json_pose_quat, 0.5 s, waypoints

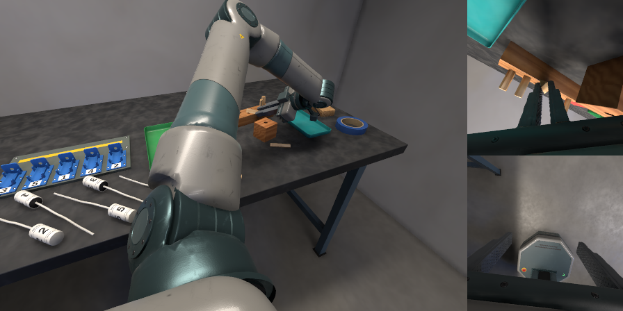R 517 79 987, 0 0 -100, 0 -100 0, 128. L 425 804 903, -43 76 -50, -57 -65 -50, 13. Camera 82 86 1271, 24 76 -60, 95 -31 0
{"right": {"position": [0.517, 0.079, 0.987], "rotation": [0.001, 1.000, 0.000, -0.001], "gripper": 0.128}, "left": {"position": [0.425, 0.804, 0.903], "rotation": [0.373, -0.845, 0.188, 0.335], "gripper": 0.013}}

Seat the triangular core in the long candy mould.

{"right": {"position": [0.516, 0.079, 0.987]}, "left": {"position": [0.418, 0.812, 0.947], "rotation": [0.275, -0.950, 0.086, 0.123], "gripper": 0.000}}
